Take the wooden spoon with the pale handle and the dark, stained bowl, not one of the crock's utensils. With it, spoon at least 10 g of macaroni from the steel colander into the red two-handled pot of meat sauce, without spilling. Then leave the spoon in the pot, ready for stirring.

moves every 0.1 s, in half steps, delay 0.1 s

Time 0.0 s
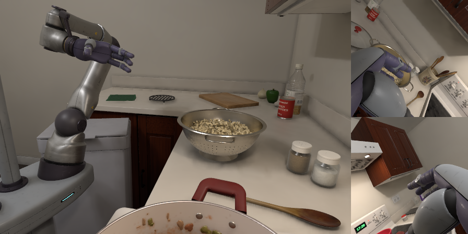C517 R412508337592522467479454414106t516488636i528615637m505616638r482616634 L452508426552520417418485445105t517512636i528385637m505384638r482384634

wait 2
Lr501510502
Lr504541499
Lr506569479
Lr505568459
Lr503541464
Lr501515479
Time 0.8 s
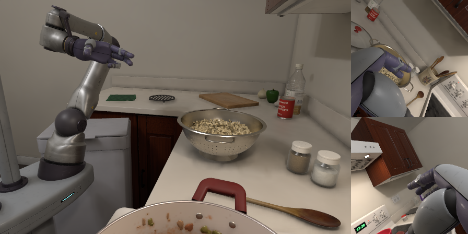C517 R412508337592522467479454414106t516488636i528615637m506616638r482616634 L452508426552520417418485445105t517512636i528385637m505384638r488452616

Lr500505490
Lr500503491
L505502496t500494501i499506501m500506500
L512504491503498503500t500489501i499511501m500512500
L525510482507496506500t500488501i499512500m500512500
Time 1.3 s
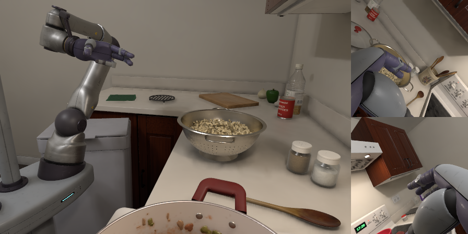C517 R412508337592522467479454414106t516488636i528615637m505616638r482616634 L452508426552520417418485445105t517511636i528387638m505386638r489469589

L540518470511494507500t500488500i499510500m500512500
L555524458516490509500t500489500i499510500m500512500
L567528447518488513500t500489500i499511500m500512500
L576532441521486516500t500488500i499510500m500512500
L580534440521486516500t500489500i499510500m500512500
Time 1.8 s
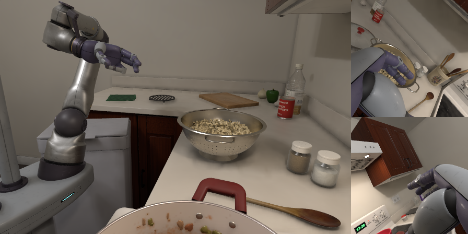C517 R412508337592522466479454414106t516488636i528615637m506616638r482616634 L464514417556534424424486437070t517492637i526405638m506406638r489469588

L580532440520486514500t500490500i499511500m500512500
L580532440520486514500t500491500i499512500m500512500
L581534437521486516500t500491500i499512500m500505500
L581534437523486515500t500491500i499507500m500505500
L579534438522488513500t500498499i500503499m500503499
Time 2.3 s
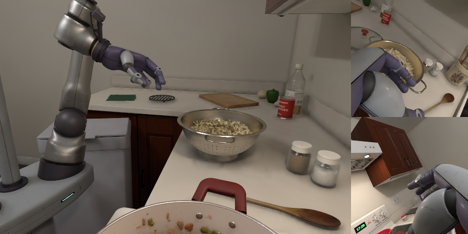C517 R412508337592522466479454414106t516488636i528615637m505616638r482616634 L487524401558556441435489425037t517477637i525423638m506423638r489469588

L580536435520488514500t501489497i499508498m500510497r500501497
L577536439520486514500t500500499i500502500m500501500r500501500
L580536440520486514500t500492498i500505499m500503499r500501498
L579538442519488512500t499503502i500497501m500497502r500499502
L579540442519488512500t500499501i500501500m500501500r500499500
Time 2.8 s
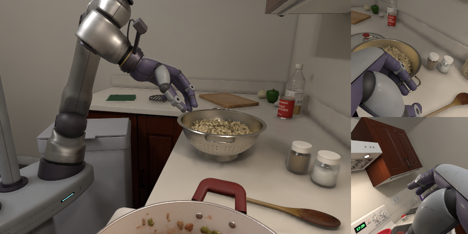C517 R412508337592522466479454414106t516488636i528615637m506616638r482616634 L509534385555574462446497416023t517468635i524430637m506429637r489470587

L579544444518488513500t501492499i500504499m500505499r500501496
L577546449516488509500t500501500i500498500m500499500r500500501
L571546456515490507500m500497501r500500502
L561546464513492506500
L556546472508494505500
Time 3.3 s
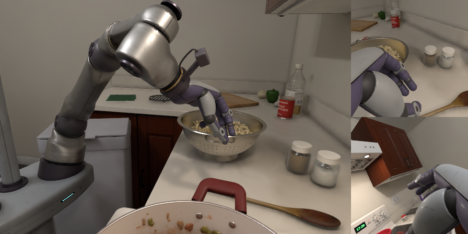C517 R412508337592522466479454414106t516488636i528615637m505616638r482616634 L529547371548586482455506411022t517467636i524429637m505429637r489470587

L550560481508496503500
L544568492505496502500
L537574503
L530574510
L523562510
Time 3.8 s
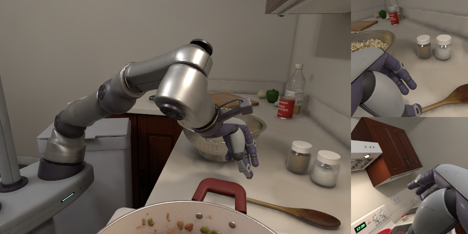C517 R412508337592522467479454414106t516488636i528615637m505616638r482616634 L542565368545589490459510409026t516469636i524427638m505427638r489470588

L518552508
L511534507
L508520503
hold
hold
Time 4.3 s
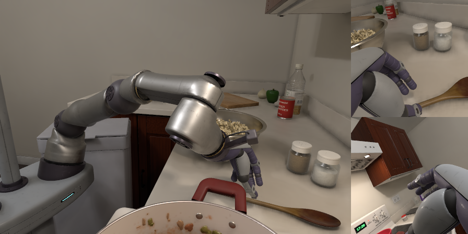C517 R412508337592522467479454414106t516488636i528615637m506616638r482616634 L546577370545589490459510409026t516469636i524427638m505427638r489470588

L500500500
hold
hold
L500504500
L500508500
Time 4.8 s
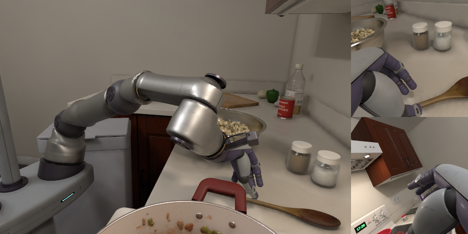C517 R412508337592522467479454414106t516488636i528615637m505616638r482616634 L547577370545589490459510409026t516469636i524427638m505427638r489470588

L500510500
L498510501
L498510501
L500510500
L500510500
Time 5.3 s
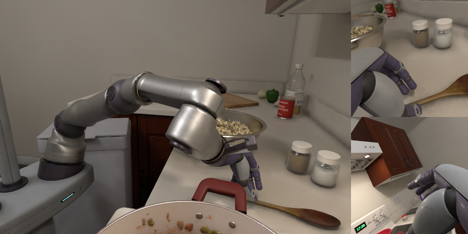C517 R412508337592522467479454414106t516488636i528615637m506616638r482616634 L546580370545589490459510409026t516469636i524427638m505427638r489470588

L500510500
L500510500
L500510500
L500510500
L500510500
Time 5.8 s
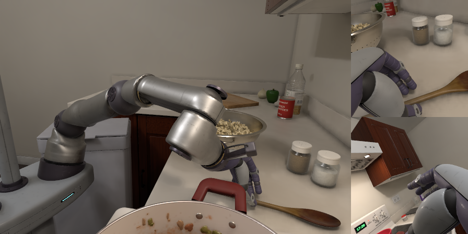C517 R412508337592522467479454414106t516488636i528615637m505616638r482616634 L547582370545589490459510409026t516469636i524427638m506427638r489470588

L500510500
L500512500
L500500500
hold
hold
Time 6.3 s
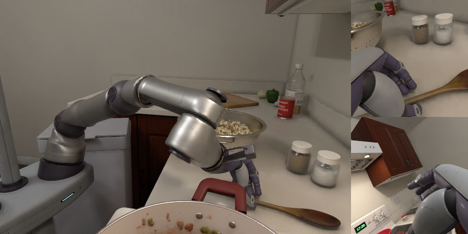C517 R412508337592522467479454414106t516488636i528615637m506616638r482616634 L547583370545589490459511409025t517469636i524427638m506427638r489470588

hold
hold
hold
Lt500496500i500504500m500504500
Lm500505500
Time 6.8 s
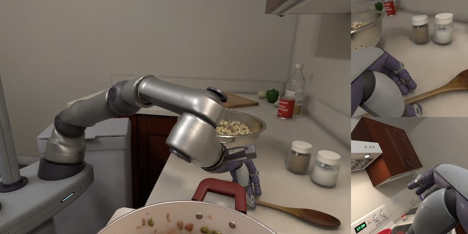C517 R412508337592522467479454414106t516488636i528615637m506616638r482616634 L547583370545589490459510409026t517469636i524427638m506427638r489470588

Li500504500m500505500
Lt500497500i500504500m500505500
Lt500497500i500504500m500505500
Li500504500m500505500
Lt500497500i500504500m500505500
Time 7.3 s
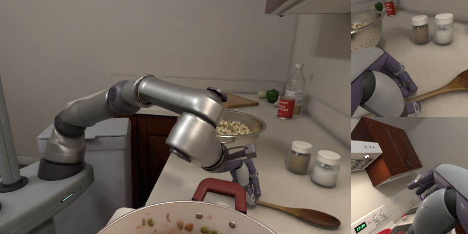C517 R412508337592522467479454414106t516488636i528615637m506616638r482616634 L547583371545589490459511409014t517464636i524434638m505433638r489470588

Lt500497500i500504500m500505500
Lt500497500i500505500m500505500
Lt500497500i500505500m500506500
Lt499497500i500505500m500506499
Lt499500500i500500499m500501499
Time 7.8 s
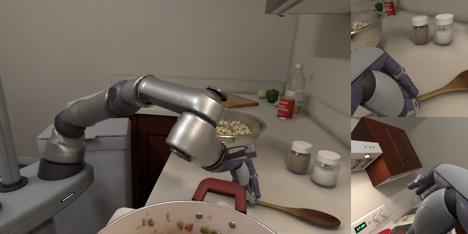C517 R412508337592522467479454414106t516488636i528615637m505616638r482616634 L547583371545588490459511409004t517460637i523440638m505440638r489470588

L499504498t500497499i500501499m500502498r500500497
Lr500502495
Lt500496499m500503499
Li500501500r500501495
L498502501r500501495
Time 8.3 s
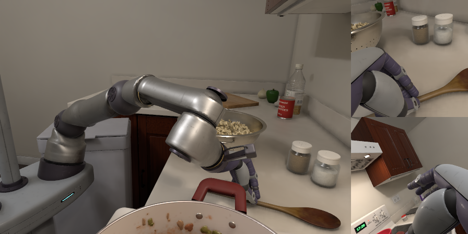C517 R412508337592522467479454414106t516488636i528615637m505616638r482616634 L547583370545589490459510409000t517459636i523443637m505441638r489471584

L494504502r500501495
L486504503t500497499m500503499r500501496
L477506507r500500497
L466508511
L456512514r500499498
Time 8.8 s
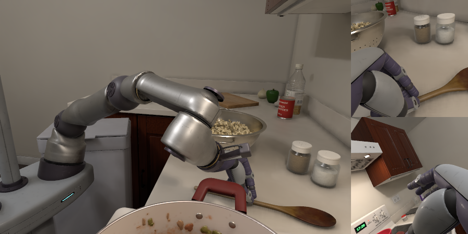C517 R412508337592522467479454414106t516488636i528615637m505616638r482616634 L544583371546588489459510409000t518458636i523443637m506441638r489472577

L451516517
L446520521
L441524520
L441526520
L441530520
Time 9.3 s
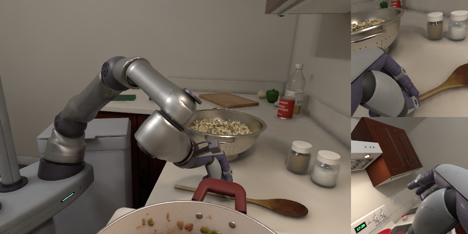C517 R412508337592522467479454414106t516488636i528615637m506616638r482616634 L531583376547588489459511410000t519458636i523443637m505443636r489471575

L439532519
L437534520
L435536520
L436536522
L436538522
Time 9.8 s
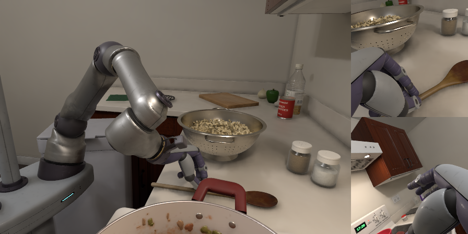C517 R412508337592522467479454414106t516488636i528615637m506616638r482616634 L516584380548587488459511410000t521458636i523443637m506445635r489471575

L435538520
L437538520
L441540520
L449538517
L456536514
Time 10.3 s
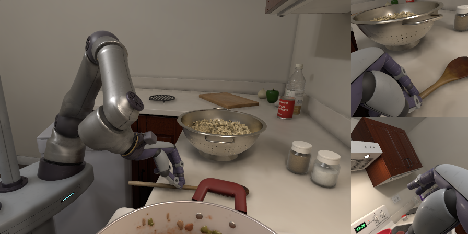C517 R412508337592522467479454414106t516488636i528615637m506616638r482616634 L502584385548587488459510410000t523458636i523443637m506447633r489471575

L468534510
L477532507
hold
hold
hold
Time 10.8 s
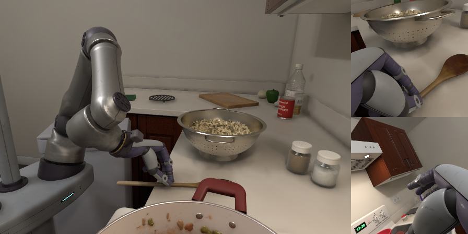C517 R412508337592522467479454414106t516488636i528615637m505616638r482616634 L495584387547588488459510409000t523458636i523442637m506447633r489471575

L496520501
L496510500t494500500i500498500m500493505r500500502
L497502499t494507501i501491501m500486505r500499507
L500498500t494512501i501486501m500484504r500498512
L502496499t496513501i501487501m500487502r500498509
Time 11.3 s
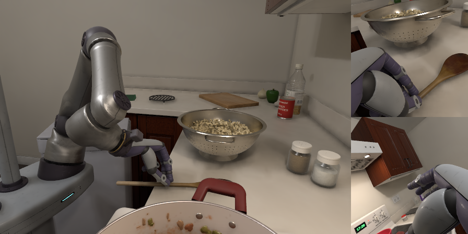C517 R412508337592522467479454414106t516488636i528615637m505616638r482616634 L495584387545589489459510409001t521459636i523440638m506444635r489471578

L501494497i501492500m500485501r500499506
L497496499501496502500t499503500m500492501
L494498500500494504500m500496501
L487498499499490509500m500501500
L480498499498484511500
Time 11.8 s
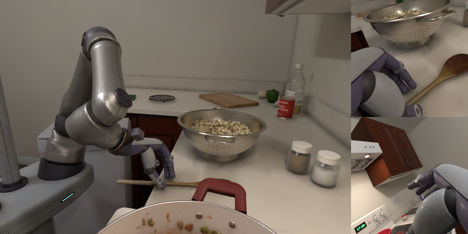C517 R412508337592522467479454414106t516488636i528615637m505616638r482616634 L494583387544589490461509409029t516471637i524426638m506425638r489470588

L474498499499478515500
L470498499498476518500
L470498499496474519500
L470498499496474519500
L474500499498478518500
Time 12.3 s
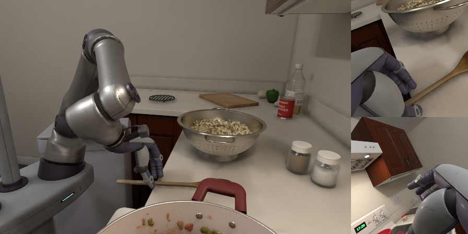C517 R412508337592522467479454414106t516488636i528615637m506616638r482616634 L486583387532595496479503402028t516471637i524426638m505426638r489470588

L479500501499482515500
L485500501499488509500
L491500499500492504500
L496500500
hold
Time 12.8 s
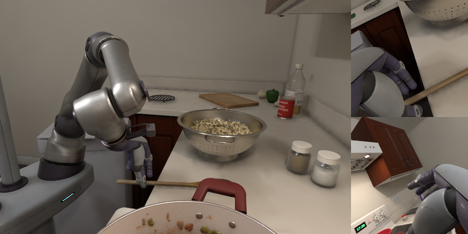C517 R412508337592522467479454414106t516488636i528615637m505616638r482616634 L481583387521598499494500400028t516471637i524426638m505426638r489470588

hold
hold
L500504500
L500510500
L501516502
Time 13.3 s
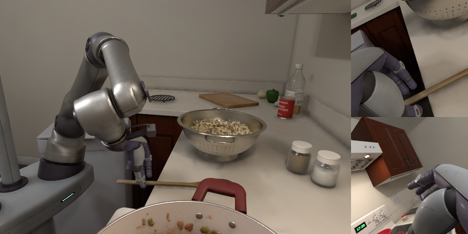C517 R412508337592522467479454414106t516488636i528615637m505616638r482616634 L480583387521598499494500400028t516471637i524426638m506426638r489470588

L501520502
L501518502
L501512502
hold
hold
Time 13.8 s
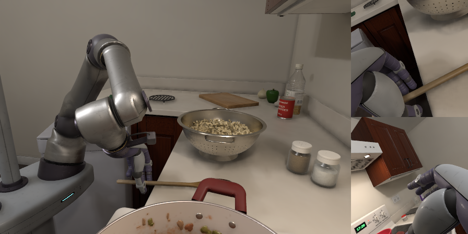C517 R412508337592522467479454414106t516488636i528615637m506616638r482616634 L480587388521598499494500400028t516471637i524426638m505426638r489470588

Lt500497500i500504500m500503500
Lt500495500i499506500m500505500
Lt500495500i499506500m500505500
Lt500495500i499506500m500505500
Lt500496500i499506500m500505500
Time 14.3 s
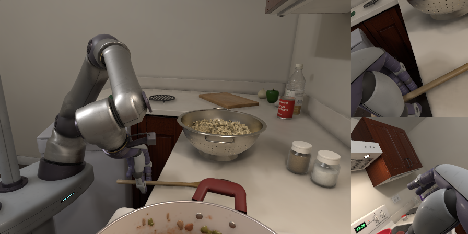C517 R412508337592522467479454414106t516488636i528615637m505616638r482616634 L480587388521598499494500400019t516467637i524432638m506430638r489470588

Lt500496500i499506500m500505500
Lt500495500i499506500m500505500
Lt500495500i499506500m500505500
Lt500495500i500505500m500505500
Lt500501500i500501499m500505500
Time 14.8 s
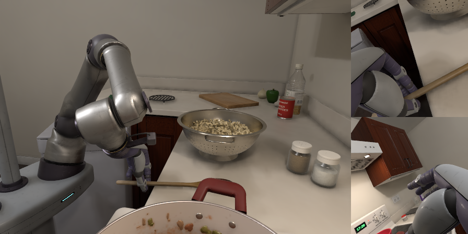C517 R412508337592522467479454414106t516488636i528615637m506616638r482616634 L480587388521598499494500400005t516461637i523440639m505438638r489470588

Lt500498499i500503499m500501500
Lt501487496i499508497m500504497r500500498
Lt503476491i499513495m500509494r500502495
Lt504471487i499516493m500512493
Lr500501495
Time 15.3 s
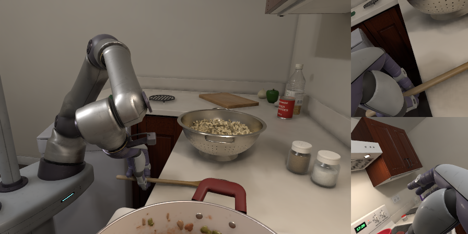C517 R412508337592522467479454414106t516488636i528615637m506616638r482616634 L480587388521598499494500400000t516454636i523444638m505445635r489470586

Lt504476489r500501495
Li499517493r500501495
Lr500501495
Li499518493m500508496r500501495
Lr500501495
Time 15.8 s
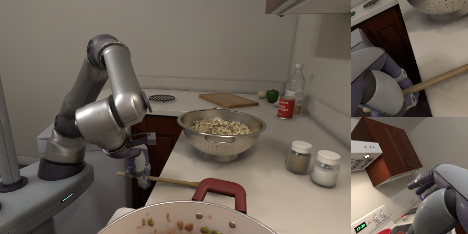C517 R412508337592522467479454414106t516488636i528615637m506616638r482616634 L480587388521598499494500400000t516452635i523444638m505447634r489472578

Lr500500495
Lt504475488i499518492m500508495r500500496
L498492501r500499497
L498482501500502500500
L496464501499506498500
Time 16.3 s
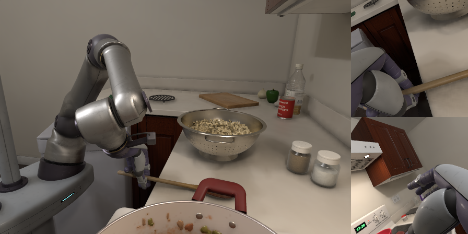C517 R412508337592522467479454414106t516488636i528615637m505616638r482616634 L480587388521598499494500400000t516453635i523444638m506447635r489472571

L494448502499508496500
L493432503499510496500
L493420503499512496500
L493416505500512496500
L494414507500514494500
